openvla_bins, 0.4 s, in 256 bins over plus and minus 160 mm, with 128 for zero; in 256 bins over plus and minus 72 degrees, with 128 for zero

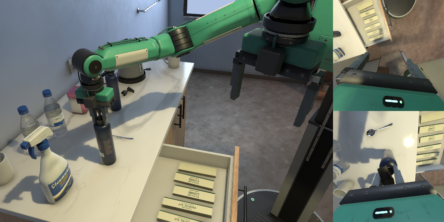R -223 30 829, 2 81 59, 97 13 -21, 29. L 177 -12 438, 1 81 58, 73 40 -56, 110. Camera 850, 0 -81 -58

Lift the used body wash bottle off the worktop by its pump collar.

130 126 128 128 128 128 56 128 128 128 128 128 128 255
